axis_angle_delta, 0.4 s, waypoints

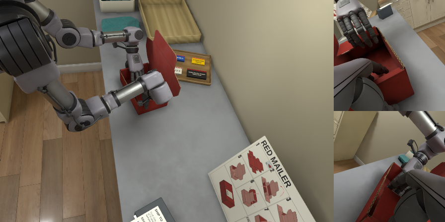R 433 -105 71, 2 15 -99, 10 98 15, 87, tips 15 -2 125, 25 100 125, 5 99 126, -15 96 119, -37 88 109. L 466 83 15, -18 7 -98, 9 99 6, 79, tips 15 -29 124, 27 -117 119, 5 -130 117, -18 -123 114, -39 -98 105. Base. Camera 27 -720 986, 41 44 -80, 83 -55 12

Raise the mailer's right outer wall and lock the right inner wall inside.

right position: -0.2 0.3 1.3; rotation: 1.00 -0.08 0.00 9.8; gripper: 9.6; thumb: 0.0 -1.7 -0.5; index: 0.1 0.6 -0.1; middle: 0.0 0.7 0.0; ring: -0.1 1.0 0.1; little: -0.3 1.4 -0.5
left position: -0.4 -0.1 -0.5; rotation: 0.92 0.37 -0.15 1.5; gripper: 7.9; thumb: 0.0 0.0 0.0; index: 0.0 0.0 0.0; middle: 0.0 0.1 0.1; ring: 0.0 0.1 0.1; little: 0.0 0.0 0.0
base: 0.0 0.0 0.0
